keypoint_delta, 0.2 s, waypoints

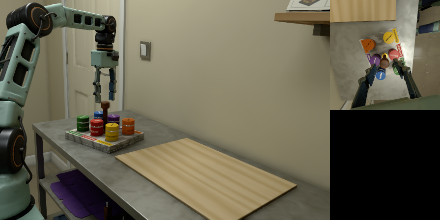R -229 264 1175, 0 100 0, -60 0 -80, 61. Base. Camera 450, 1 25 97, 100 -5 0

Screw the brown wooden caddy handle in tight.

R495480482490500506508500495 B501501500
